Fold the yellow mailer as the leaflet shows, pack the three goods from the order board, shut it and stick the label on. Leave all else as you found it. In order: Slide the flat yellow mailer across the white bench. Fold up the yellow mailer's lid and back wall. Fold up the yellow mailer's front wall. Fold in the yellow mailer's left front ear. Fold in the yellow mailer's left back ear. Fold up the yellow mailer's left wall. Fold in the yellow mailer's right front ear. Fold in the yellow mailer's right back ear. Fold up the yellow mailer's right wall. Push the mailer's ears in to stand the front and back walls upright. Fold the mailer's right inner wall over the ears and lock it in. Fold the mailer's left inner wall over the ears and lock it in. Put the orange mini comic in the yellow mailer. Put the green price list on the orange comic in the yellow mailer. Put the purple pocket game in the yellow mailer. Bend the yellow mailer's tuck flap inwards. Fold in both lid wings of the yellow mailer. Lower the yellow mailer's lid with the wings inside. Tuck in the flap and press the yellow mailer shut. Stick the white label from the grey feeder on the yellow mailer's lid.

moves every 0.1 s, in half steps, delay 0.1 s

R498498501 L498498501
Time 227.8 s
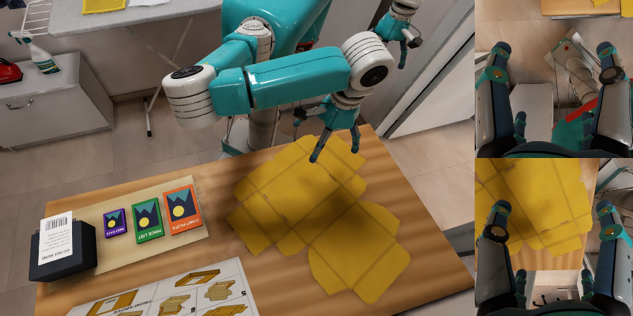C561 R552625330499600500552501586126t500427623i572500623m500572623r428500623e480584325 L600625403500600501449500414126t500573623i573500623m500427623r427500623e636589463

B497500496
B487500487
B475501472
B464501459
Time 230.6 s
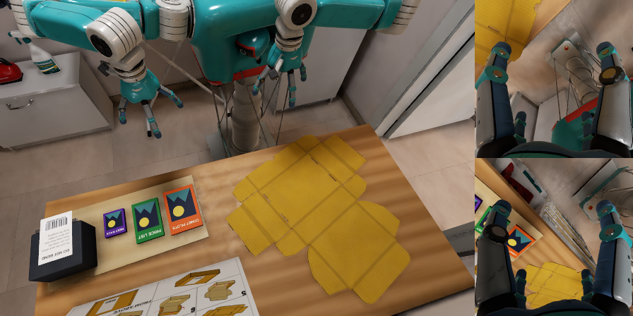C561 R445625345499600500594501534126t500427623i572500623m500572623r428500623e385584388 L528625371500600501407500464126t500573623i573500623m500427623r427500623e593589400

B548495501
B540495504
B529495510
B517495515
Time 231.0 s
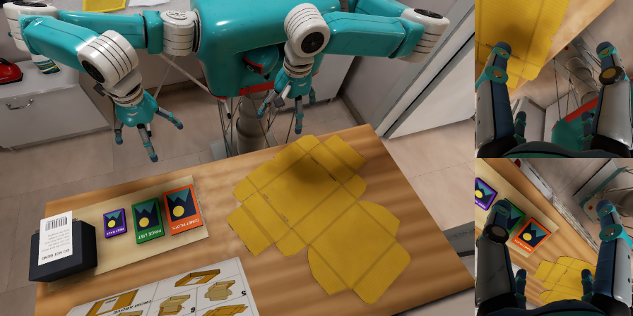C561 R446625330499600500595501530126t500427623i572500623m500572623r428500623e388584375 L530625352500600501405500469126t500573623i573500623m500427623r427500623e597589376

hold
hold
hold
hold
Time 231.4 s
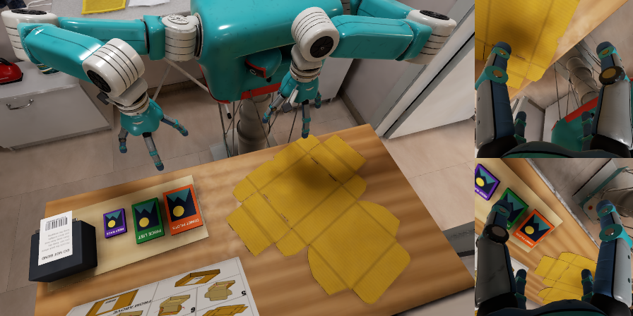C561 R450625326499600500595501532126t500427623i572500623m500572623r428500623e391584368 L533625351500600501406500466126t500573623i573500623m500427623r427500623e600589373

hold
hold
hold
B500500500
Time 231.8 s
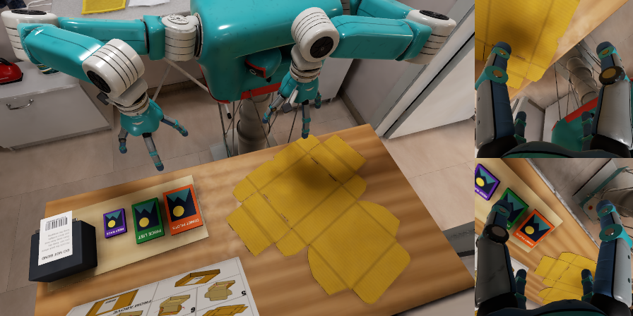C561 R450625326499600500595501532126t500427623i572500623m500572623r428500623e391584367 L533625350500600501406500466126t500573623i573500623m500427623r427500623e600589374

R501492502 L501492502
R501478502e499488498 L501478502e501476504
R499462503e499476496 L499462503e500456506
R499448503e498468494 L499448503e498446507
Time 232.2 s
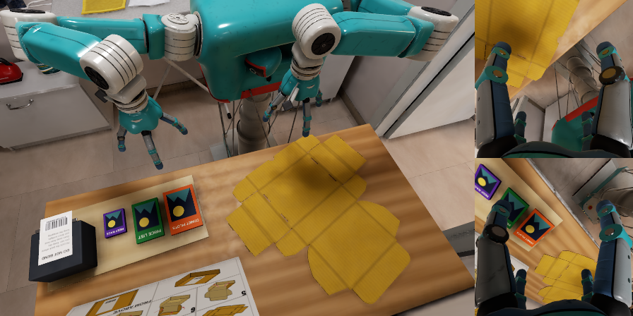C561 R450622326499600500595500532126t500427623i572500623m500572623r428500623e391584367 L533622350500600501406500466126t500573623i573500623m500427623r427500623e600588374

R499444503e500466494 L499446503e498448507
R500450500e501466496 L500452500e499450504
R500456500e501466496 L500456500e499454504
R498458501e501466496 L500456500e499456504
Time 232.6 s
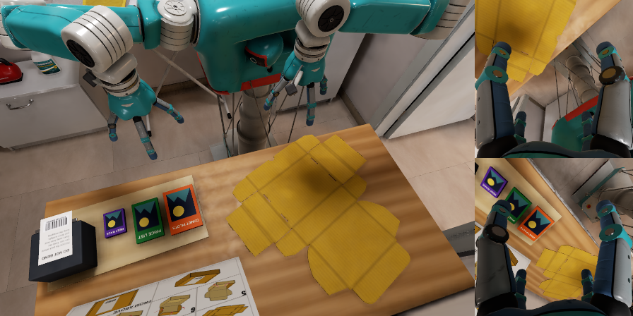C561 R450611326500600500595500532126t500427623i572500623m500572623r428500623e391576366 L533612351500600501406500466126t500573623i573500623m500427623r427500623e599576375

R499458503e499468496 L501458502e499458504
R501460502e501470496 L501460502e501460502
R500462500e500470494 L499462503e501460502
R500470500e499468496 L498470501e501462502
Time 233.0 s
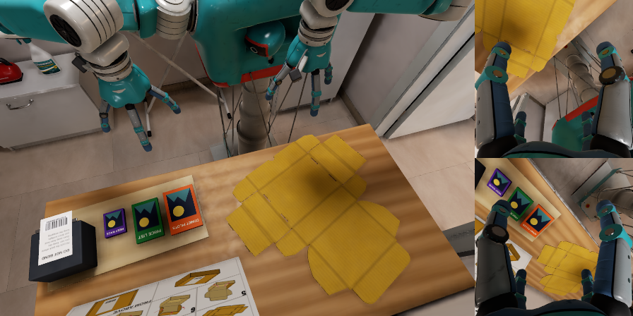C561 R450603326500600500595500532126t500427623i572500623m500572623r428500623e391570365 L533603351500600501406500466126t500573623i573500623m500427623r427500623e599567376

R499484503e499484496 Le503480501
L501496502
hold
R500496500
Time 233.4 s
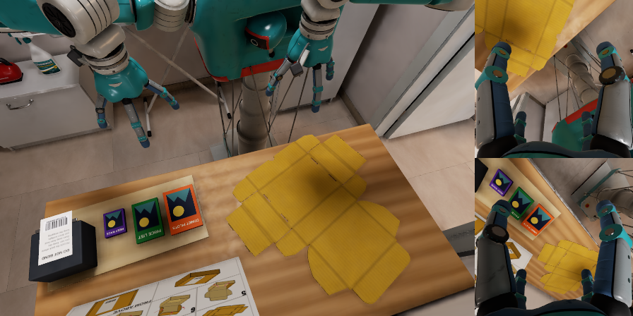C561 R450601326500600501595500532126t500427623i572500623m500572623r428500623e391566365 L533601350500600501406500466126t500573623i573500623m500427623r427500623e600562376

hold
R503496501498496501500t500503500i497500500m500497500r503500500 L501496502t500497500i496500500m500504500r504500500
R520498489495470497500t500512500i489500500m500489500r511500500 L517500494496502501500t500488500i488500500m500512500r512500500
R543502477494440494500i488500500m500488500r512500500 L535506486493506504500t500488500i488500500m500512500r512500500
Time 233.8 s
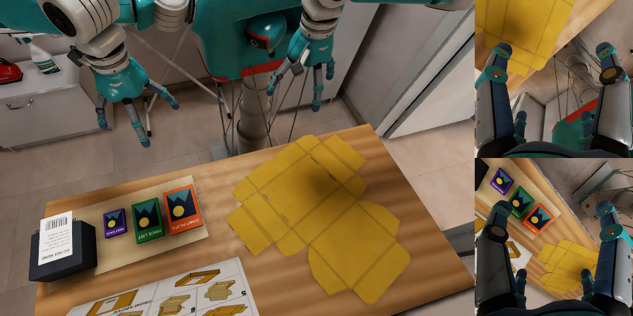C561 R450600325500600499593500536126t500429623i570500624m500570624r430500624e391566364 L534601350500600501406500467126t500571623i570500623m500430623r430500623e600562376

R557508468493424492500t500510499i489500499m500489499r511500499 L545512483494508506500t500490500i489500500m500511500r511500500
R559514468490418491500t500507499i490500499m500490499r510500499 L547516482494510506500t500493500i489500500m500511500r511500500
R555516469490418491500t500506500i489500500m500489500r511500500 L544520485491510505500t500495500i489500500m500511500r511500500
R554518471490418491500t500505500i488500500m500488500r512500500 L542522488491508505500t500495500i489500500m500511500r511500500
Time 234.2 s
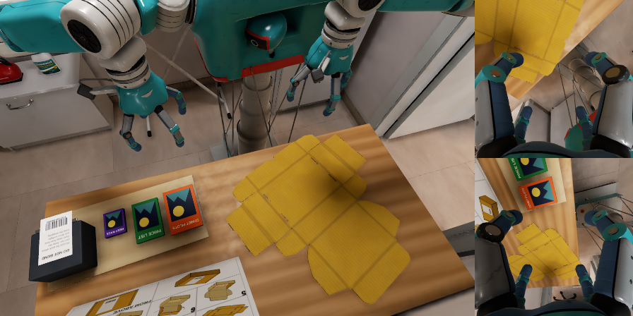C561 R462603318508600496560499580099t500443623i555500623m500555623r445500623e396571355 L543604346495600495404494473099t500557624i555500624m500445624r445500624e609565378

R557522470490416491500t500505500i488500500m500488500r512500500 L542526486492508507500t500494500i489500500m500511500r511500500
R555526469490414491500t500507500i488500500m500488500r512500500 L541528484492508507500t500493500i489500500m500511500r511500500
R552528468490414491500t500508500i488500500m500488500r512500500 L539530485491508505500t500492500i488500500m500512500r512500500
R553528470490414489500t500509500i488500500m500488500r512500500 L538532487491508505500t500491500i488500500m500512500r512500500
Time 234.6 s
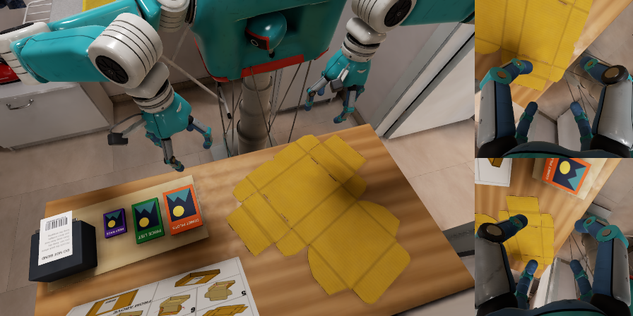C561 R474609312517599498502502600078t500450623i542500623m500542623r458500623e403579346 L552610342490599489403488479079t500550624i542500624m500458624r458500624e619570381

R556530471490414489500t500509500i488500500m500488500r512500500e538532468 L539534489491510505500t500491500i488500500m500512500r512500500
R553532470489414491500t500512500i488500500m500488500r512500500 L538534487492510507500t500489500i487500500m500513500r513500500
R553532470489416491500t500512500i495500500m500495500r505500500 L538534487492508507500t500488500i494500500m500506500r506500500
R553534470489414491500t500512500i495500500m500495500r505500500 L536534488491508505500t500487499i494500499m500506499r506500499
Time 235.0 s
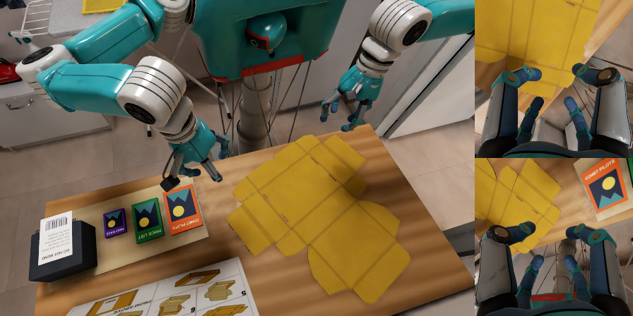C561 R486616305524597504442511581052t500463623i528500623m500528623r472500623e412586338 L560618339485598484403482486053t500538624i528500624m500472624r472500624e628577384

R552532472480418492500t500512500i496500500m500496500r504500500 L534534489491508505500t500492499i497500499m500503499r503500499
R550534473470422493500t500507497i486500495m500486495r514500495 L534534489492508507500t500492497i484500494m500516494r516500494
R549536475465422495500t500502500i498500500m500498500r502500500 L534534489492508507500t500498500i498500500m500502500r502500500
R549534475465424495500t500507498i491500497m500491497r509500497 L532534489491508505500t500495499i494500498m500506498r506500498
